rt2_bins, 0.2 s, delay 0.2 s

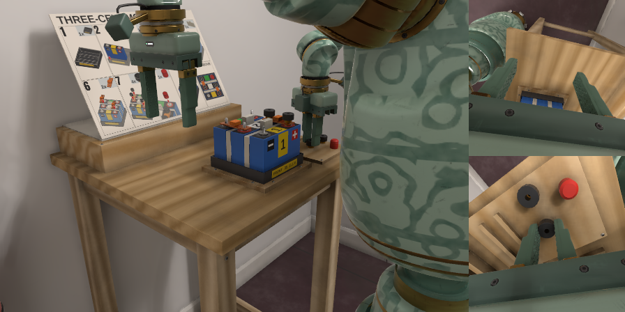R 351 -169 30, 1 0 -100, -95 31 -1, 22. L 355 255 184, -1 0 -100, 100 0 -1, 80. Base. Camera -107 615 336, 63 -69 -36, -74 -67 -2

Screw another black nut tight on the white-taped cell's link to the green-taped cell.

0 133 138 152 128 128 162 255 128 128 128 128 128 128 70 128 128 128
